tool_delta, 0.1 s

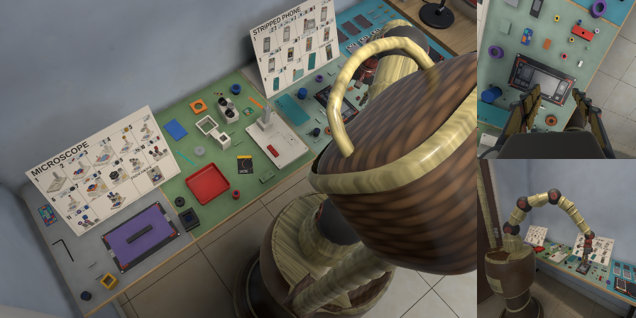R 489 1199 902, -1 100 -1, 89 0 -46, 70. Base. Camera 2092, 3 89 46, 100 -3 0

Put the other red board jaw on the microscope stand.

R552529498500501520499 B500500500
